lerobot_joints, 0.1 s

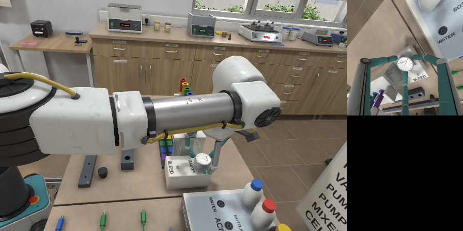R joints 89 73 -82 56 -81 88 -14, 572 -584 91, 10 19 -98, -99 6 -9, 52, tips 0 -32 198, 30 15 199, -27 17 199. Torso joints 286. Base. Camera 213 -851 526, 54 64 -55, 80 -59 10
{"j1.pos": 89.4, "j2.pos": 72.9, "j3.pos": -82.3, "j4.pos": 56.3, "j5.pos": -81.0, "j6.pos": 88.0, "j7.pos": -14.1, "grip.pos": 30, "thumb_x.pos": 0.0, "thumb_y.pos": -31.9, "thumb_z.pos": 198.5, "index_x.pos": 29.5, "index_y.pos": 14.7, "index_z.pos": 199.3, "middle_x.pos": -27.3, "middle_y.pos": 16.9, "middle_z.pos": 199.4, "t1.pos": 286.4, "forward.pos": 0.0, "left.pos": 0.0, "turn_left.pos": 0.0}

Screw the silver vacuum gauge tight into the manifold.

{"j1.pos": 90.5, "j2.pos": 72.8, "j3.pos": -83.9, "j4.pos": 56.1, "j5.pos": -80.5, "j6.pos": 88.1, "j7.pos": -47.5, "grip.pos": 30, "thumb_x.pos": 0.0, "thumb_y.pos": -31.6, "thumb_z.pos": 198.6, "index_x.pos": 28.2, "index_y.pos": 15.2, "index_z.pos": 199.3, "middle_x.pos": -27.5, "middle_y.pos": 17.0, "middle_z.pos": 199.3, "t1.pos": 286.1, "forward.pos": -0.1, "left.pos": 0.0, "turn_left.pos": 0.0}
